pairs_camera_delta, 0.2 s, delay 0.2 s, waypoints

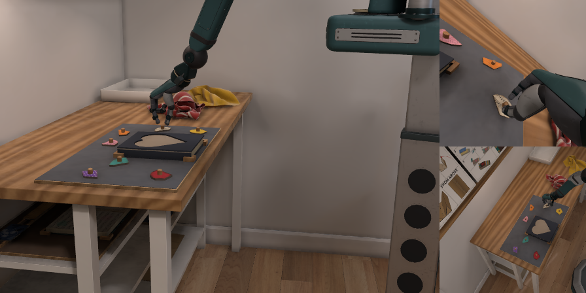R -184 -84 1678, -1 96 27, -90 -12 42, 8, tips 15 30 124, 15 63 125, 7 43 74. Camera 1207, 1 -96 -26

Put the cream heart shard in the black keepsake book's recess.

position x=+0 y=+10 z=+3 rotation rx=+0.1 ry=-0.9 rz=+0.1 grip=-8 thumb thumb_x=+0 thumb_y=+6 thumb_z=+0 index index_x=+1 index_y=-6 index_z=+0 middle middle_x=+0 middle_y=+0 middle_z=+0
